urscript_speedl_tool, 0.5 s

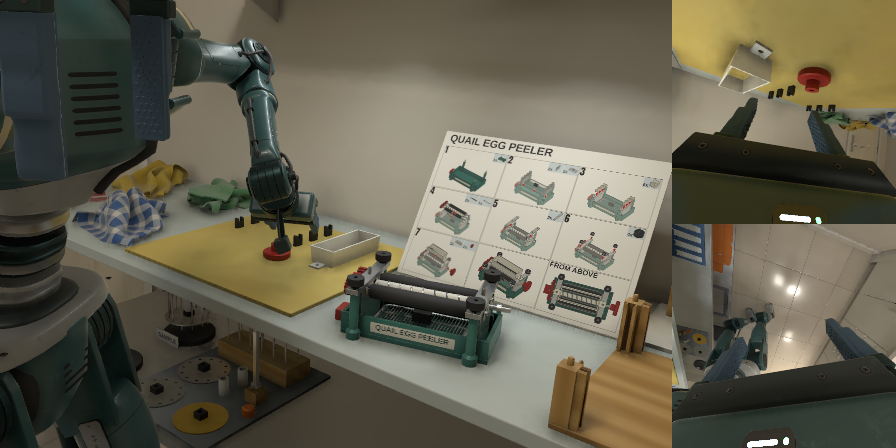R -123 61 358, 0 100 0, -16 0 -99, 110. L -65 363 1206, 15 58 80, -98 0 18, 71. Base. Camera 1304, 1 28 96, 100 -4 0

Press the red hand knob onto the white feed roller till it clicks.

speedl(in_tool([0.000, 0.000, 0.000, 0.00, 0.00, 0.00]), a=5) # right
rq_move(0) # right
speedl(in_tool([0.000, 0.069, 0.072, -0.01, -0.01, -0.01]), a=5) # left
rq_move(90) # left
set_base([0.000, 0.000, 0.000])
